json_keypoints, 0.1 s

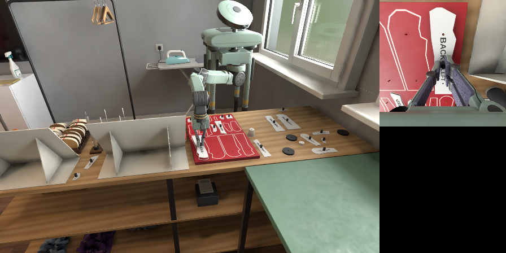R 792 -322 53, 0 0 -100, 4 -100 0, 9. Base. Camera 1706 -427 666, -87 5 -49, 8 100 -4
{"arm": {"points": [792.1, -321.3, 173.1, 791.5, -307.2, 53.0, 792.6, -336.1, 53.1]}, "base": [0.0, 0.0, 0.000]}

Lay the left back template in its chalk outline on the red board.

{"arm": {"points": [792.1, -321.3, 169.1, 791.6, -311.7, 49.1, 792.5, -331.7, 49.1]}, "base": [-0.1, 0.0, 0.000]}
